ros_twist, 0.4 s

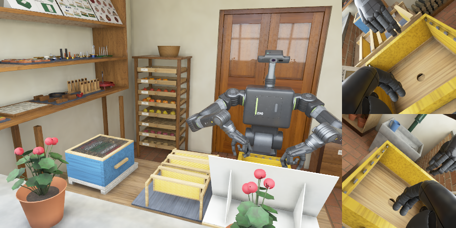R 434 -131 228, 0 1 -100, 1 100 1, 35, tips 15 22 125, 24 72 125, 6 72 125, -10 40 67, -21 39 60. L 502 112 228, 1 -1 -100, 1 100 -1, 35, tips 15 -22 124, 24 -72 125, 6 -72 125, -10 -40 66, -21 -39 59. Base. Camera 1683 -100 785, -91 -31 -27, -32 95 1

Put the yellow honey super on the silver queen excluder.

right_twist: {linear: {x: 0.000, y: -0.001, z: -0.017}, angular: {x: 0.00, y: 0.00, z: 0.00}}
right_gripper: {position: 0.035}
right_thumb: {thumb_x: 0.000, thumb_y: 0.000, thumb_z: 0.000}
right_index: {index_x: 0.000, index_y: 0.000, index_z: 0.000}
right_middle: {middle_x: 0.000, middle_y: 0.000, middle_z: 0.000}
right_ring: {ring_x: 0.000, ring_y: 0.000, ring_z: 0.000}
right_little: {little_x: 0.000, little_y: 0.000, little_z: 0.000}
left_twist: {linear: {x: -0.003, y: -0.005, z: -0.016}, angular: {x: 0.03, y: 0.00, z: 0.00}}
left_gripper: {position: 0.035}
left_thumb: {thumb_x: 0.000, thumb_y: 0.000, thumb_z: 0.000}
left_index: {index_x: 0.000, index_y: 0.000, index_z: 0.000}
left_middle: {middle_x: 0.000, middle_y: 0.000, middle_z: 0.000}
left_ring: {ring_x: 0.000, ring_y: 0.000, ring_z: 0.000}
left_little: {little_x: 0.000, little_y: 0.000, little_z: 0.000}
cmd_vel: {linear: {x: 0.000, y: 0.000}, angular: {z: 0.000}}
